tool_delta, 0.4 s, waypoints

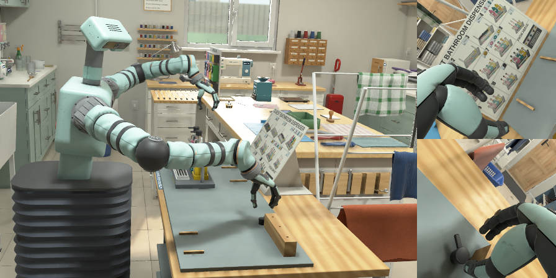R 198 553 1426, 0 100 1, 98 0 20, 40, tips 12 13 104, 20 65 105, 6 66 105. L 11 357 2015, 0 100 0, -98 0 18, 39, tips 13 -13 104, 20 -65 105, 5 -65 105. Base. Camera 631, 1 24 97, 100 -5 0

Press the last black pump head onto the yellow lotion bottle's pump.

R499501506500500501500t500500500i500500500m500501500 L500500500500500500501t500500500i500500500m500500500 B500500500
